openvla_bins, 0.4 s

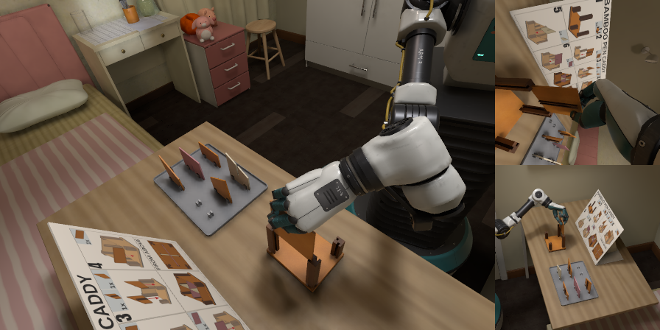R 62 86 482, -45 22 87, -71 51 -49, 1, tips 15 38 124, 23 54 126, 6 55 125, -10 41 62, -22 40 56. Base. Camera 601, -11 -70 -71

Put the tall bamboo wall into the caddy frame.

129 137 138 128 127 128 0 128 128 128 128 128 128 128 128 128 128 128 128 128 128 128 128 128 128
